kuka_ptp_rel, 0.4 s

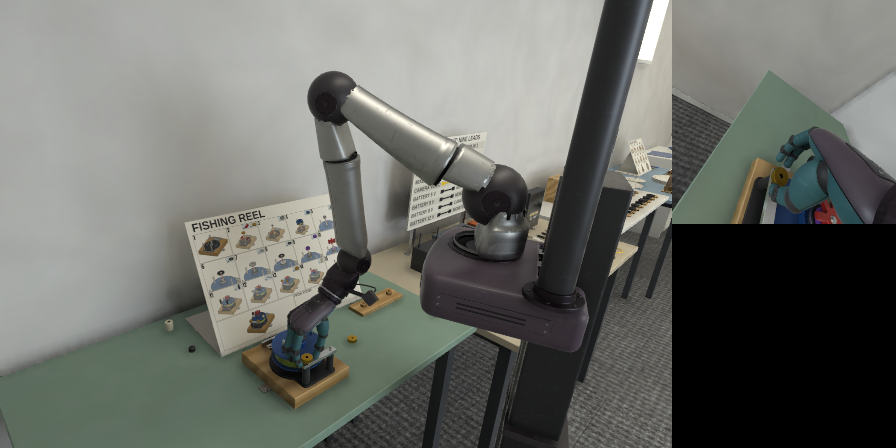R joints -10 65 -8 124 -50 -51 -3, 378 119 109, 3 4 -100, 53 85 5, 30, tips 16 24 125, 24 69 126, 7 69 125, -10 40 66, -21 39 60. Torso joints 938. Base. Camera 17 857 732, 36 -86 -35, -91 -41 6

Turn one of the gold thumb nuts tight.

PTP_REL {A1 -6.23, A2 1.95, A3 -7.04, A4 -15.68, A5 -44.33, A6 -6.50, A7 8.02}
GRIP(30.1)
